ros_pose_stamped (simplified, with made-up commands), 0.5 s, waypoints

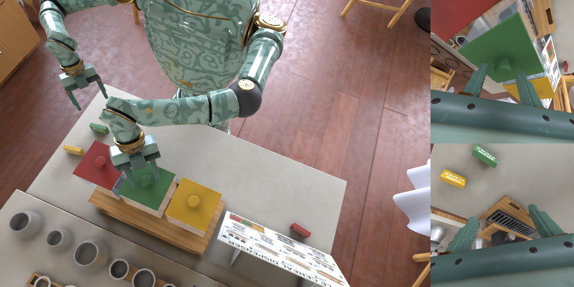R 397 -247 239, 23 33 -91, -83 56 0, 87. L 609 97 381, 30 30 -90, -71 71 0, 50. Base. Camera 793 318 1153, -42 -10 -90, -38 92 7
right_pose: {position: {x: 0.3973, y: -0.2474, z: 0.2385}, orientation: {x: -0.457, y: 0.865, z: 0.096, w: 0.183}}
right_gripper: {position: 0.0873}
left_pose: {position: {x: 0.6092, y: 0.0971, z: 0.3810}, orientation: {x: -0.374, y: 0.901, z: 0.084, w: 0.203}}
left_gripper: {position: 0.0503}
base: {forward: 0.0000, left: 0.0000, turn_left: 0.000}

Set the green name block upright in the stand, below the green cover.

right_pose: {position: {x: 0.4089, y: -0.2751, z: 0.1185}, orientation: {x: -0.180, y: 0.969, z: 0.032, w: 0.169}}
left_pose: {position: {x: 0.5676, y: 0.1448, z: 0.4010}, orientation: {x: -0.242, y: 0.953, z: 0.060, w: 0.174}}
base: {forward: -0.0001, left: -0.0005, turn_left: 0.000}
